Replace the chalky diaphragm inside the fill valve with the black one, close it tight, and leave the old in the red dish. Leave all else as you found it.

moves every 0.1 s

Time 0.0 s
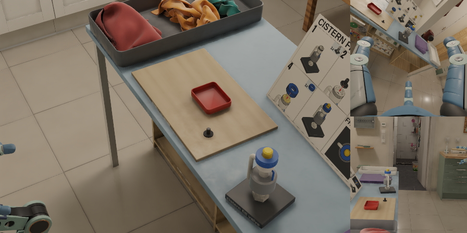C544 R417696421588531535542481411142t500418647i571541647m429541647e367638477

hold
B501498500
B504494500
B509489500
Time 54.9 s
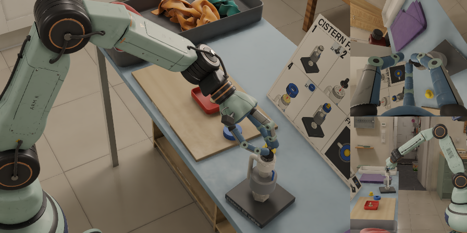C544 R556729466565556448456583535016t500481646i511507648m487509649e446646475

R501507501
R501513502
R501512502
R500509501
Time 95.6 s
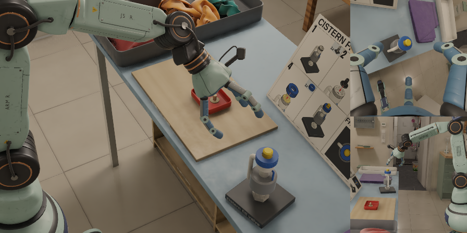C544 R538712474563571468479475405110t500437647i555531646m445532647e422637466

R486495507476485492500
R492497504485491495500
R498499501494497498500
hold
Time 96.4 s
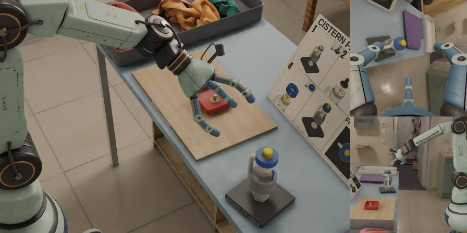C544 R534710476573557463490455411110t500437647i555531646m445532647e418636465

hold
hold
hold
hold
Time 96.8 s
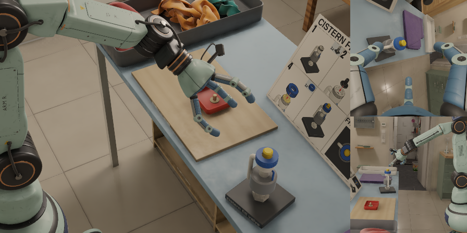C544 R534710476573557463490455411110t500437647i555531646m445532647e418636465

done
